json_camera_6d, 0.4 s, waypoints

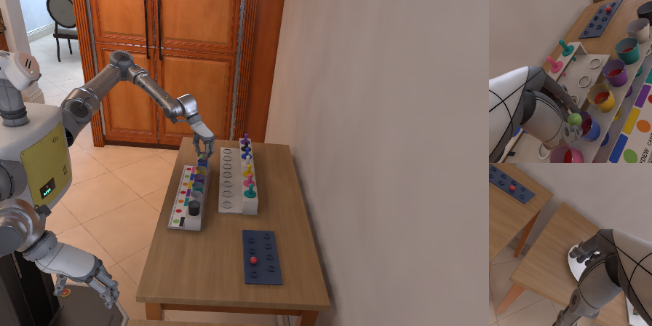R -355 288 779, -10 85 52, 99 11 0, 104, tips 9 -10 133, 25 112 135, 7 113 135, -11 113 131. L -185 -34 1533, -9 85 51, -85 -33 40, 14, tips 16 -33 134, 26 -64 136, 6 -61 135, -11 -46 60. Base. Camera 908, 10 -85 -52
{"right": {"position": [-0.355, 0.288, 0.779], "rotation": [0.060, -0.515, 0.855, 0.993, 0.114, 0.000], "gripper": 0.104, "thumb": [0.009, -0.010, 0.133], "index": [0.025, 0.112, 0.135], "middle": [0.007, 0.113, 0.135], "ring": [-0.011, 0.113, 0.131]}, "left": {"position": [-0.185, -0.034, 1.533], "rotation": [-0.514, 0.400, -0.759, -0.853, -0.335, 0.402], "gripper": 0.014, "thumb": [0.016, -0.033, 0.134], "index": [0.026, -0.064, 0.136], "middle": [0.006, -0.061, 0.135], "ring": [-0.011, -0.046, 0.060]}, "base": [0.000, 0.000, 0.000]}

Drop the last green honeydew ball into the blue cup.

{"right": {"position": [-0.355, 0.288, 0.779], "rotation": [0.060, -0.516, 0.855, 0.993, 0.115, 0.000], "gripper": 0.104, "thumb": [0.009, -0.010, 0.133], "index": [0.025, 0.112, 0.135], "middle": [0.007, 0.113, 0.135], "ring": [-0.011, 0.113, 0.131]}, "left": {"position": [-0.185, -0.028, 1.538], "rotation": [-0.513, 0.402, -0.758, -0.853, -0.338, 0.398], "gripper": 0.000, "thumb": [0.017, -0.047, 0.130], "index": [0.024, -0.055, 0.133], "middle": [0.006, -0.057, 0.133], "ring": [-0.011, -0.046, 0.060]}, "base": [0.000, 0.000, 0.000]}
